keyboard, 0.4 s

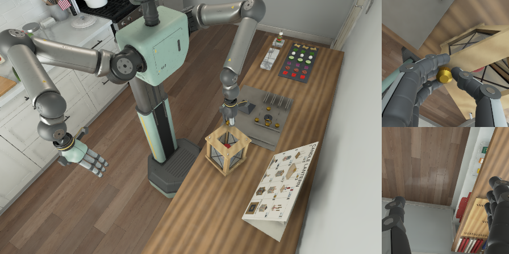R -449 765 414, 0 100 0, 97 -1 -25, 126, tips 0 -75 145, 23 74 147, 0 74 147, -23 74 147. L 149 964 757, 5 100 4, 13 3 -99, 18, tips 0 18 145, 23 -2 145, 0 -18 147, -23 -9 146. Base. Camera 1188, -5 80 60, 100 6 0

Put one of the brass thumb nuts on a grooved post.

L> a3 r1 s4 i1 e51 x15
